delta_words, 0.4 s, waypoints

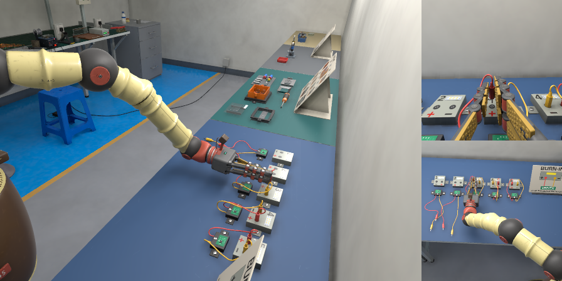R 209 564 764, 92 10 -38, -38 -3 -93, 11. Base. Camera 639, 2 50 87, 100 -5 0

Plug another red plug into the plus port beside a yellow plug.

R right 1 down 9 tipaway 0 close 11 B500500500
